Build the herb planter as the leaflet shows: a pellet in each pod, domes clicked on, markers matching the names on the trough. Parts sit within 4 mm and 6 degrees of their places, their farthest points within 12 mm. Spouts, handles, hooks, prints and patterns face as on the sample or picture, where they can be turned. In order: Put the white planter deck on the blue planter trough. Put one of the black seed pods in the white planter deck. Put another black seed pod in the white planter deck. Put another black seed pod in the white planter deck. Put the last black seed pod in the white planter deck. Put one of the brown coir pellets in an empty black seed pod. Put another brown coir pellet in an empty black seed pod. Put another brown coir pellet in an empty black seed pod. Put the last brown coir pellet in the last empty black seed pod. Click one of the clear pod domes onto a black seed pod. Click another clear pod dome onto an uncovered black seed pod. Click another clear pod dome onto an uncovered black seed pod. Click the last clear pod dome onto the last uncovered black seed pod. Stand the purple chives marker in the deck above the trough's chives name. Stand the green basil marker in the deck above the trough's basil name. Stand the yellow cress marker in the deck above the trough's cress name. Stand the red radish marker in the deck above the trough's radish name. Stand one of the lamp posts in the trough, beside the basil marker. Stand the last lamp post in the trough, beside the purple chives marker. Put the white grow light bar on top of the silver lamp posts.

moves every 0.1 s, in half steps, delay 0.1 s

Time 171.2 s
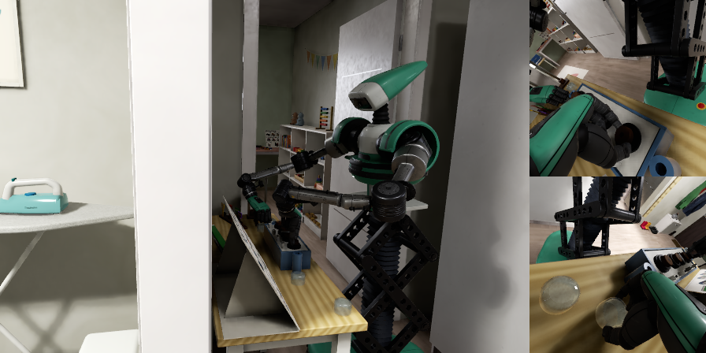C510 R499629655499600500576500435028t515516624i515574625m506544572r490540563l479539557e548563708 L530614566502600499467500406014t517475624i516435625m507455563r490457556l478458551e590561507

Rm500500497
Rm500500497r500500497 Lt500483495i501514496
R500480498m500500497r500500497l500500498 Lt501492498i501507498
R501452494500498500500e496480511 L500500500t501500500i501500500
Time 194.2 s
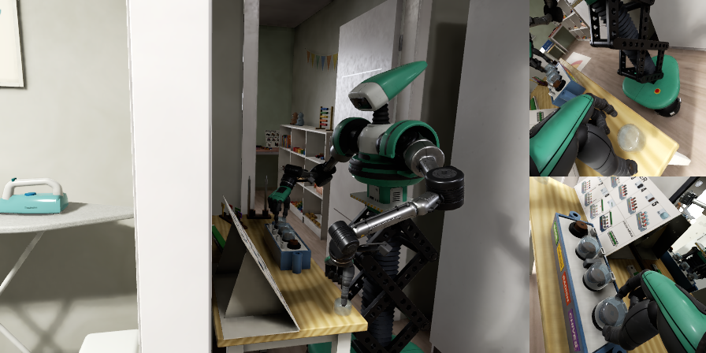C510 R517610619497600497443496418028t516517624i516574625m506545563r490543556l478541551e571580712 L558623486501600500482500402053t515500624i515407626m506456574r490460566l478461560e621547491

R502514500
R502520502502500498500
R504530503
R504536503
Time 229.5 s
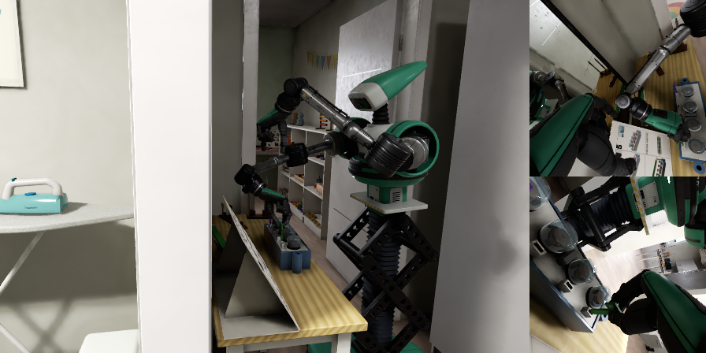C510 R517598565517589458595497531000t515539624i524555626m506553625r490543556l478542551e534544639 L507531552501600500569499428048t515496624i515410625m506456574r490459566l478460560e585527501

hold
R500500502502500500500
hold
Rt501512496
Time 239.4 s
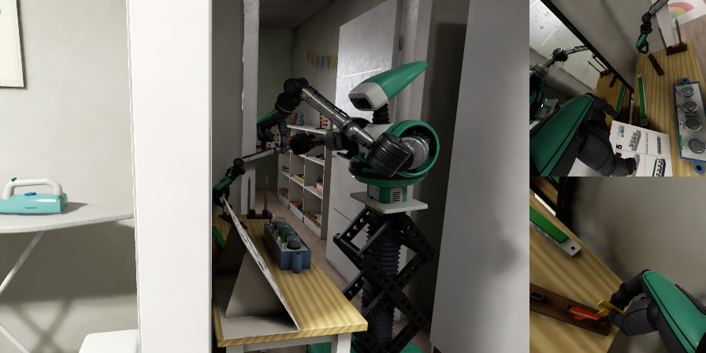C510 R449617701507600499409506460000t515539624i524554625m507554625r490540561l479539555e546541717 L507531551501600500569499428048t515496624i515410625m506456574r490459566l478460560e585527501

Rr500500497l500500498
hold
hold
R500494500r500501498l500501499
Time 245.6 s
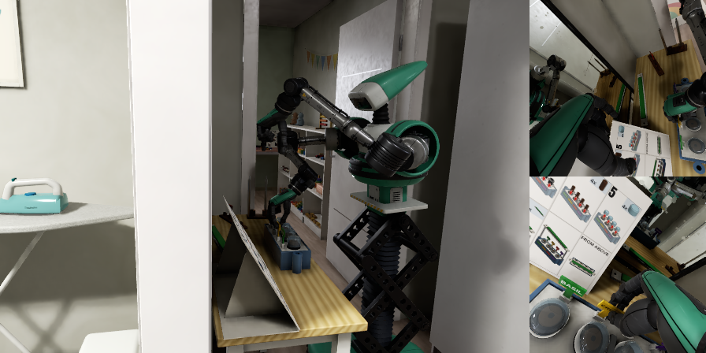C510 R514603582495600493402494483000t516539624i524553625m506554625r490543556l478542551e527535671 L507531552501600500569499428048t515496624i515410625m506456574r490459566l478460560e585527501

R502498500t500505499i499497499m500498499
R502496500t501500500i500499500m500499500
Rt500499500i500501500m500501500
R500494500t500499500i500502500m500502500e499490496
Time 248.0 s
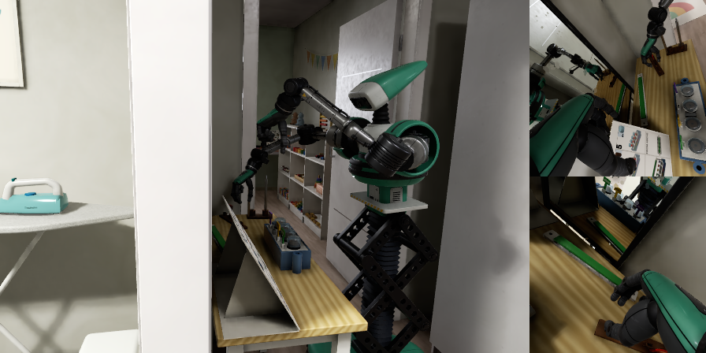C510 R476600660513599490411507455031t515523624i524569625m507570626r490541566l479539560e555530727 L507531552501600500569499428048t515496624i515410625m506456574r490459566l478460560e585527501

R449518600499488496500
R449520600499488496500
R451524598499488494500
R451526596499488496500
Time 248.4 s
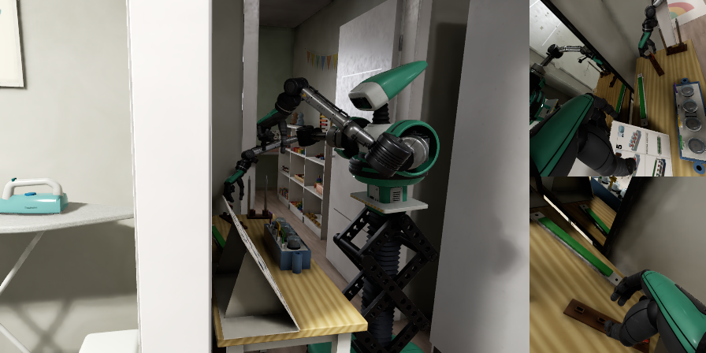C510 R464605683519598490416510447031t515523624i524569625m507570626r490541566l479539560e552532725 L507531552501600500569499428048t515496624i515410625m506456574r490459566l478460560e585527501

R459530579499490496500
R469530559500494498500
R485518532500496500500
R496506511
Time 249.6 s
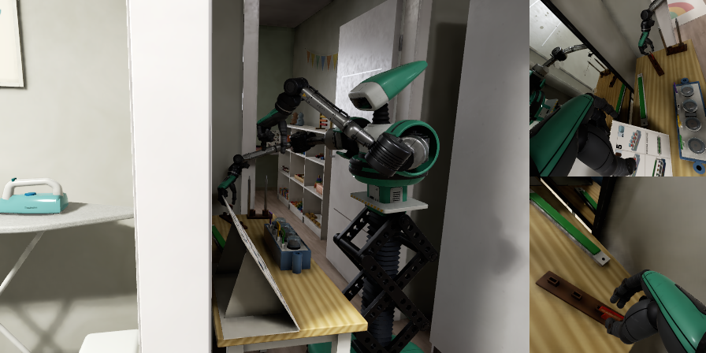C510 R459615694521597490418512443021t515528624i523564625m507564626r490541566l479539560e546539718 L507531552501600500569499428048t515496624i515410625m506456574r490459566l478460560e585527501

R500514500i500495500m500494500
Rt500504500i500495500m500494500
Rt500504500i500495500m500494500
Rt500504500i500495500m500494500
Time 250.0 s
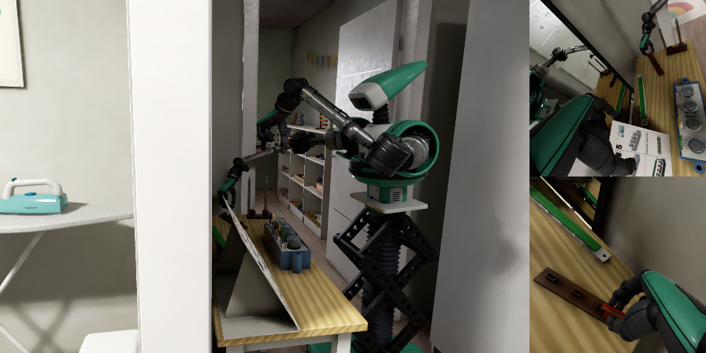C510 R459617694521597490418511443008t515533624i523558626m507555626r490541566l479539560e545539717 L507531552501600500569499428048t515496624i515410625m506456574r490459566l478460560e585527501

Rt500504500i500495500m500494499
Rt500504500i500494500
Rt500504500i500495500
Rt500502499i500499499
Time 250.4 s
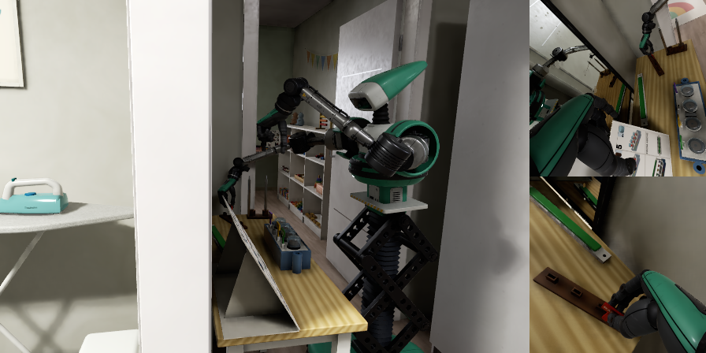C510 R459617694521597490418511443001t515536625i524552626m507552625r490541566l479539560e545539717 L507531552501600500569499428048t515496624i515410625m506456574r490459566l478460560e585527501

Rt501506497i499498498m499496498r500500498l500501499
Rt501511496i499497498m499494497r500500497l501500497
Ri499496498
Rr500500497l501500497
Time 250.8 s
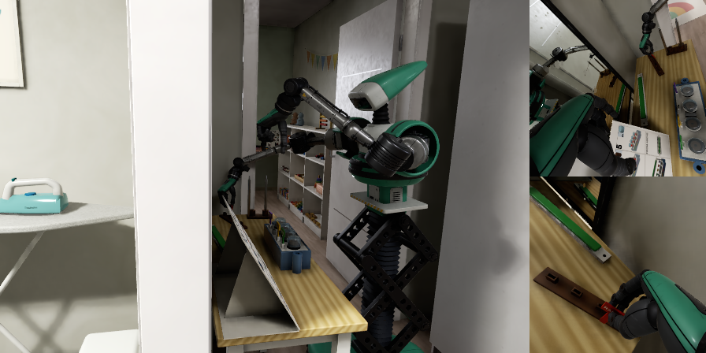C510 R459617694521597490418512443000t515537624i524553625m506551625r490541563l479539557e545539717 L507531552501600500569499428048t515496624i515410625m506456574r490459566l478460560e585527501

R500494500i499495498r500500497l501500497
R500472500
R500448492r500500497l500500498
R502442462500504502500l500500498
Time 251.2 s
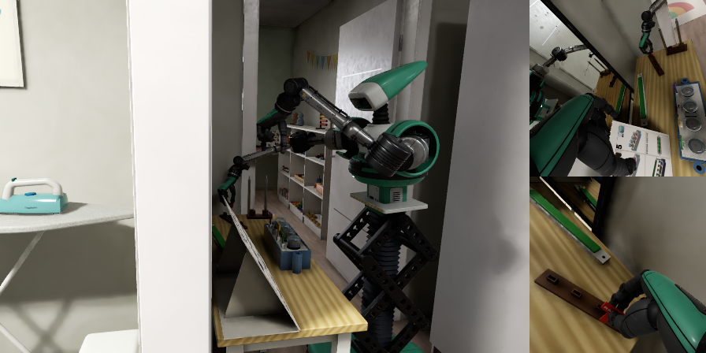C510 R459612694521597490418511444000t515537624i524553625m506551625r490540561l479539555e546537719 L507531552501600500569499428048t515496624i515410625m506456574r490459566l478460560e585527501

R507450426499506504500
R515460401499508506500r500501497l500501498
R519468392499510506500e510474510
R527476389499510506500e505472505
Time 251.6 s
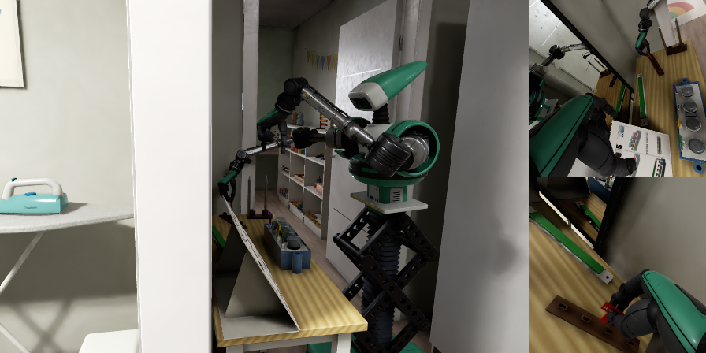C510 R461603673516598489414508449000t515537624i524553625m506551625r490541557l479540552e549532722 L507531551501600500569499428048t515496624i515410625m506456574r490459566l478460560e585527501

R534478389498510508500
R539480390496510507500i499496499r499501499l500501499
R543482393497510505500
R548484396497510505500
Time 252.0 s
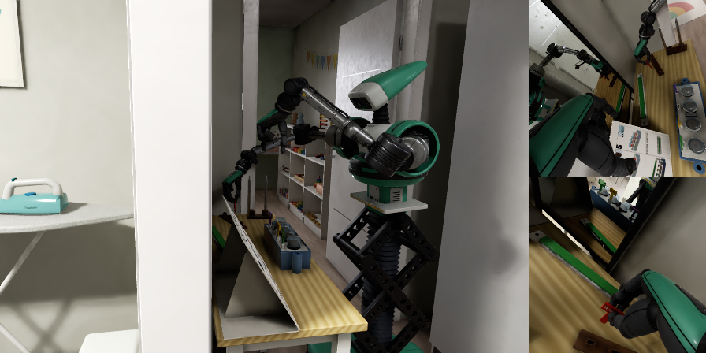C510 R468599653510599487411503454000t515537624i524553625m506551625r490542557l478541551e548528721 L507531552501600500569499428048t515496624i515410625m506456574r490459566l478460560e585527501

R552484397499512506500e485484485
R558486398499512506500
R562486401499510506500
R567488404497510505500
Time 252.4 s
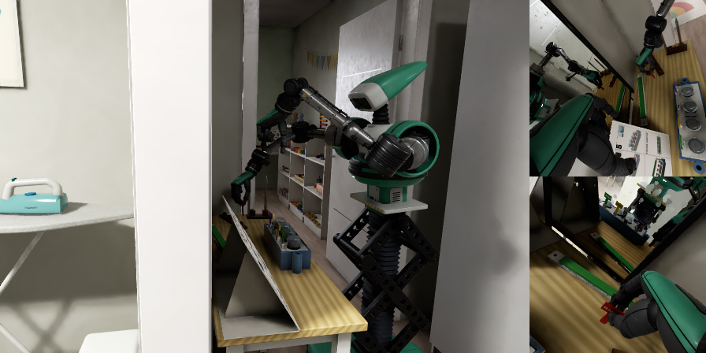C510 R482596629504599485408498462000t515537624i524553625m506551625r490542556l478541551e544526717 L507531551501600500569499428048t515496624i515410625m506456574r490459566l478460560e585527501

R570490408498510508500
R574492411498510508500e469500461
R579494414499510506500e464498448
R584496420499512506500
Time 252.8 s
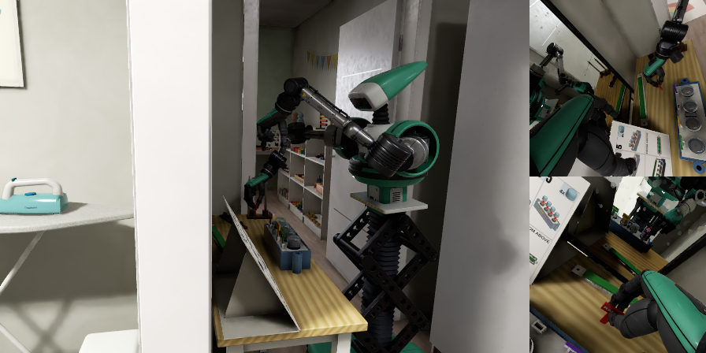C510 R497594611498599484405493468000t515537624i524553625m506551625r490542556l478541551e538526709 L507531552501600500569499428048t515496624i515410625m506456574r490459566l478460560e585527501

R585502426499510506500
R574510440499508506500
R558518457499506504500
R533514478498504502500
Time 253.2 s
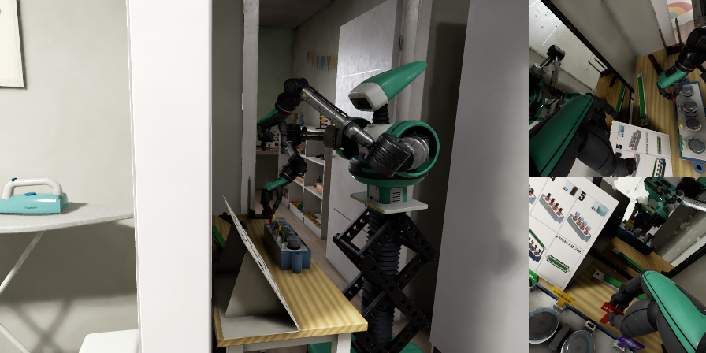C510 R511597599493598483404489474000t515537624i524553625m506551625r490542556l478541551e532530697 L507531551501600500569499428048t515496624i515410625m506456574r490459566l478460560e585527501

hold
R500500500500500500500
hold
hold
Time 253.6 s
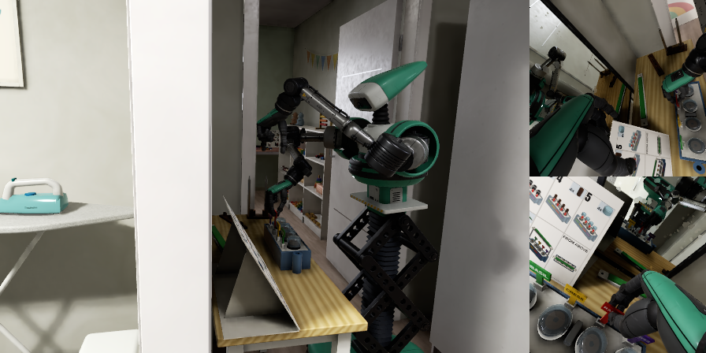C510 R512597599493598483404489474000t515537624i524553625m506551625r490542556l478541551e531531696 L507531552501600500569499428048t515496624i515410625m506456574r490459566l478460560e585527501

hold
R500500502498500500500
R500502502496498497500
R498506502496498497500
R496508501498500500500
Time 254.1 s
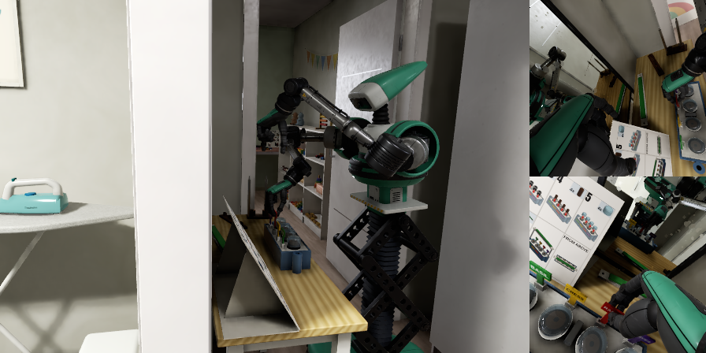C510 R511598599494598481404490474000t515537624i524553625m506551625r490542556l478541551e532531697 L507531552501600500569499428048t515496624i515410625m506456574r490459566l478460560e585527501

R496510501e499498496
R498512502
hold
hold
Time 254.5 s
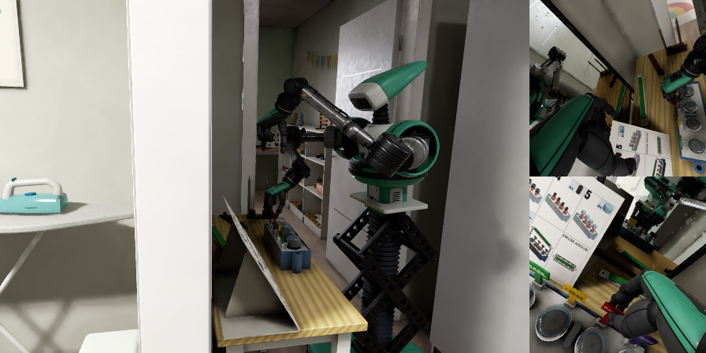C510 R511599599494598481404489474000t515537624i524553625m506551625r490542556l478541551e532531697 L507531551501600500569499428048t515496624i515410625m506456574r490459566l478460560e585527501

R500504500
hold
hold
R500496500
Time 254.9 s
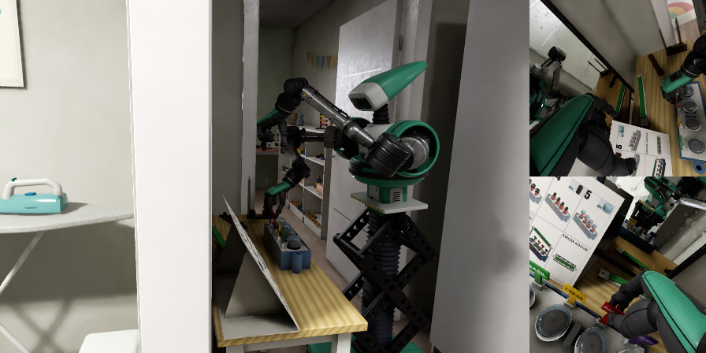C510 R511599599494598481404489474000t515537624i524553625m506551625r490542556l478541551e532531697 L507531551501600500569499428048t515496624i515410625m506456574r490459566l478460560e585527501

R502490500
R504488499500502500500
R509490498
hold
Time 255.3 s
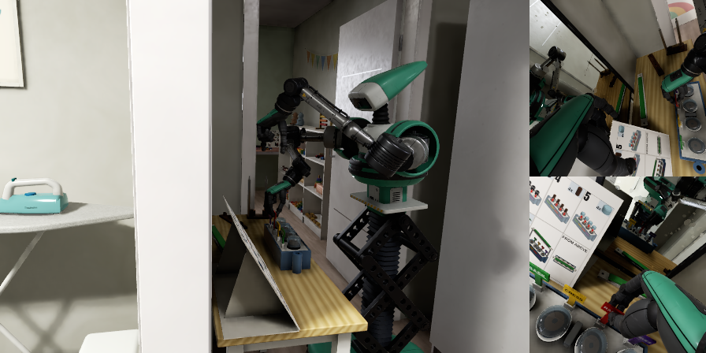C510 R512598599494598481404489475000t515537624i524553625m506551625r490542556l478541551e532531697 L507531551501600500569499428048t515496624i515410625m506456574r490459566l478460560e585527501

hold
hold
R500500500500500502500
R500502500
R498506502500498502500
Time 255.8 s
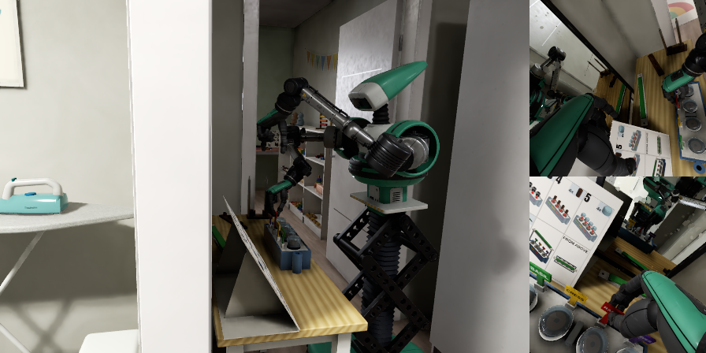C510 R512597599493598481404488475000t515537624i524553625m506551625r490542556l478541551e532531697 L507531551501600500569499428048t515496624i515410625m506456574r490459566l478460560e585527501

R496508501
R496510501
R498512502
R498510502
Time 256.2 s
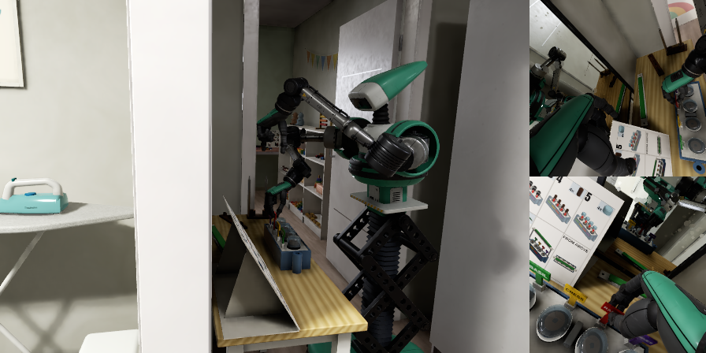C510 R511599599493598481404488474000t515537624i524553625m506551625r490542556l478541551e532532697 L507531552501600500569499428048t515496624i515410625m506456574r490459566l478460560e585527501

R500506502
hold
hold
R500496500
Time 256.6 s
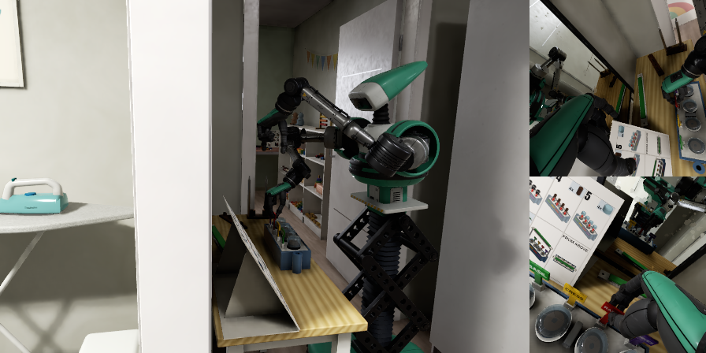C510 R511599599492598480404487474000t515537624i524553625m506551625r490542556l478541551e532532697 L507531552501600500569499428048t515496624i515410625m506456574r490459566l478460560e585527501

R500490500
R504488499
R508492500500502500500
hold
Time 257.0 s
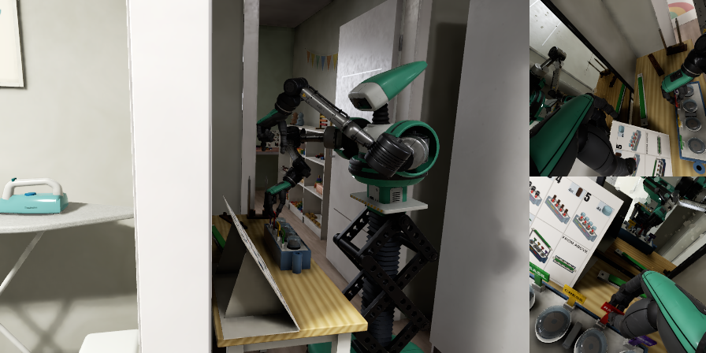C510 R511598599493598481404488475000t515537624i524553625m506551625r490542556l478541551e532531697 L507531551501600500569499428048t515496624i515410625m506456574r490459566l478460560e585527501

R504498499
hold
hold
hold
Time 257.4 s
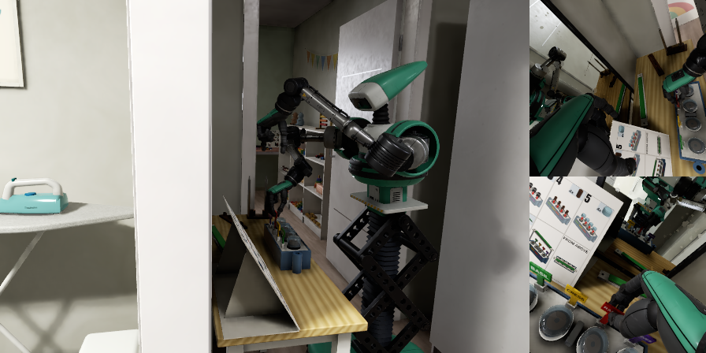C510 R512598599493598481404488475000t515537624i524553625m506551625r490542556l478541551e532532697 L507531551501600500569499428048t515496624i515410625m506456574r490459566l478460560e585527501

R498500502498498498500
R498502502
R496504501498498500500
R496508501
R496510501
